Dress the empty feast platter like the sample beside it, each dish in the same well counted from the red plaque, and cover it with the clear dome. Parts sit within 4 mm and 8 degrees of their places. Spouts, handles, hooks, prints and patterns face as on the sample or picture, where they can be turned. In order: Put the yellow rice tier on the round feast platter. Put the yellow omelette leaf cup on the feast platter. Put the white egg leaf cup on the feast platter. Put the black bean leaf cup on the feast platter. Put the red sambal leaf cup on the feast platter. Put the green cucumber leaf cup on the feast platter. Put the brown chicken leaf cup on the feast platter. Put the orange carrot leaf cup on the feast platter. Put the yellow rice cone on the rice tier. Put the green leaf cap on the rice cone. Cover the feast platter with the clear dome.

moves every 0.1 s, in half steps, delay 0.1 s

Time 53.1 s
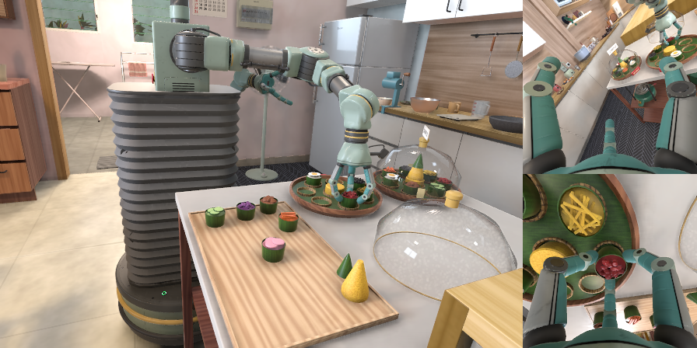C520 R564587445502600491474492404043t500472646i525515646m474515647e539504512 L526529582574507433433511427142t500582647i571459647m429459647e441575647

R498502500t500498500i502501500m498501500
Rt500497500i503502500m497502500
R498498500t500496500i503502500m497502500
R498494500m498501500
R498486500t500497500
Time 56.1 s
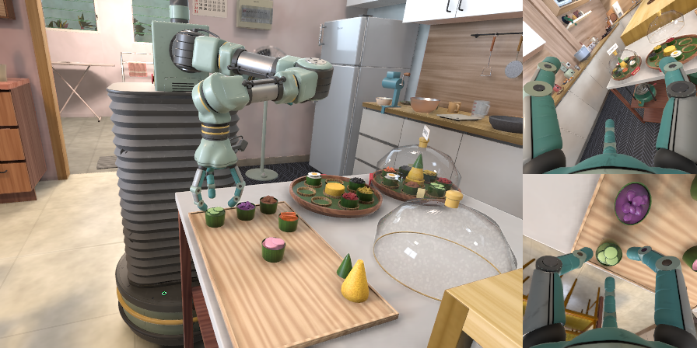C520 R475580417500600501536500407057t500464647i532518647m468518647e531512457 L526529582574508433433511427142t500582647i571459647m429459647e441575647

hold
R496508503
R497520505498500500500
R497534505
R498540502
R498536502
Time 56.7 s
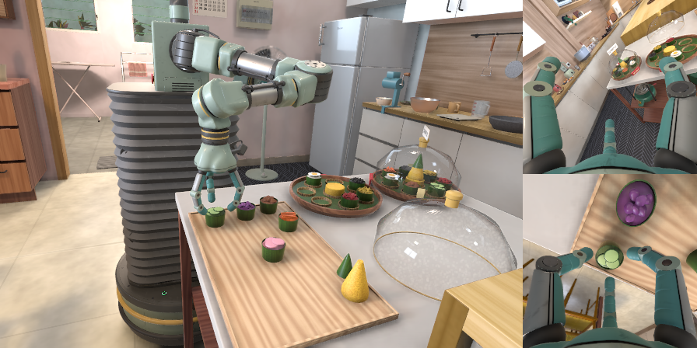C520 R475584418500600500536500407057t500464647i532518647m468518647e531513458 L526529582574508433433511427142t500582647i571459647m429459647e441575647

R498528502t500505500i496498500m504498500
R498516502i495497500m505497500
R498510502t500505500
Rt500505500i495497500m505497500
R498498500t500505500i495497500m505497500
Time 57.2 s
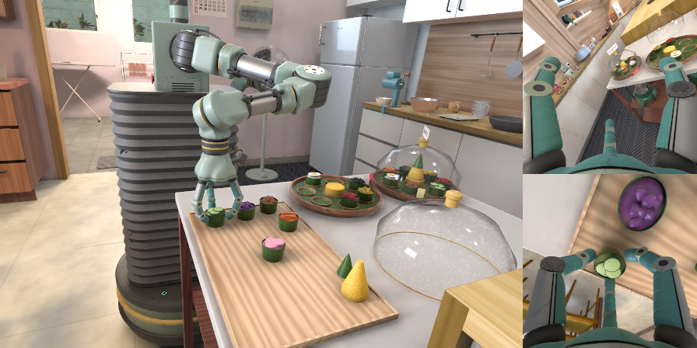C520 R475589418500600500536500407046t500470647i527515647m473516647e530517458 L526529582574507433433511427142t500582647i571459647m429459647e441575647

R498488500t500501500i498499500m502499500
R503474504t500503498i495497498m505497498
R520444511500494500500t500506497i492495496m508495496
R546418523500486500500i492496497
R583412539500474500500m507496497e543452598
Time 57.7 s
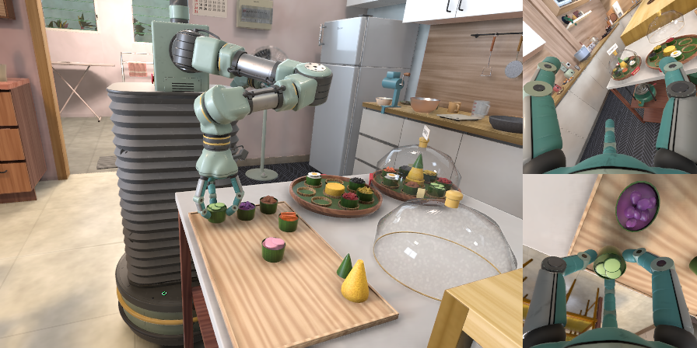C520 R477585418500600500537500407043t500471646i526514646m474515647e531515459 L526529582574508433433511427142t500582647i571459647m429459647e441575647

R616422554500464500500
R641452566500454500500i493496498
R654478572500450500500
R658498573500448500500
R662506575500448498500
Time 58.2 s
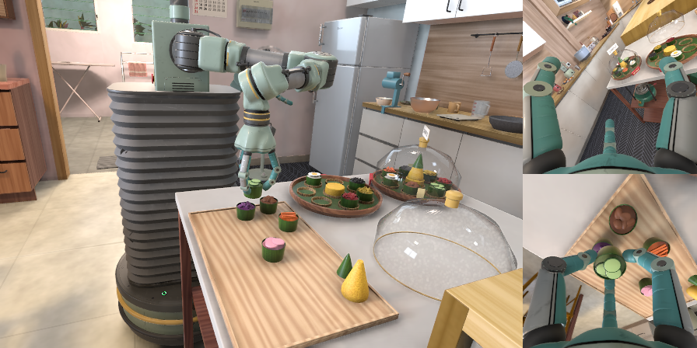C520 R503574430499600500562500422043t500471646i525515647m474515646e540506489 L526529582574508433433511427142t500582647i571459647m429459647e441575647

R662510575500448498500
R662510575502448498500
R656512574502450500500
R647514569502454500500
R619524557500462498500
